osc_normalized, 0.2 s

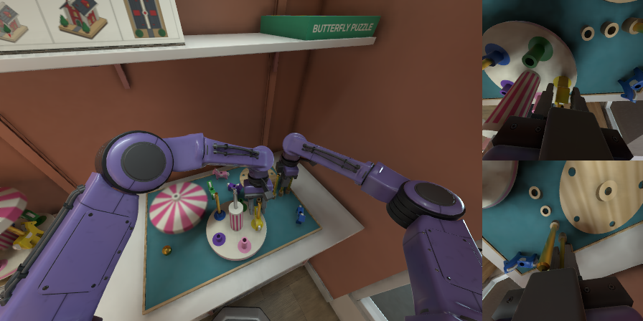R 595 -177 882, 0 -1 -100, 99 11 0, 11. L 456 -51 888, -27 -2 -96, 9 -100 0, 35. Base. Camera 133 2 1427, 74 2 -67, 2 -100 0

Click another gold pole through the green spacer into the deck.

[0.000, 0.000, 0.100, 0.000, 0.000, 0.000, 0.86, 0.000, 0.000, 0.085, 0.000, 0.000, 0.000, 0.25, 0.000, 0.000, 0.000]
